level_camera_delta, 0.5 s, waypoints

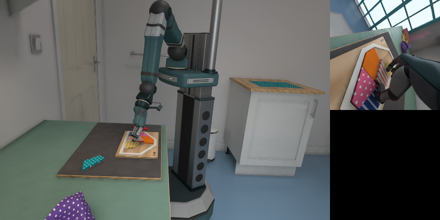R -117 408 884, -34 94 -2, 7 1 -100, 28, tips 16 18 107, 16 76 108, 7 45 63. Base. Camera 434, 1 29 96, 100 -5 0

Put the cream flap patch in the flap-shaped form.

R500496501503500500503t499498501i500502500m500500500 B500500500
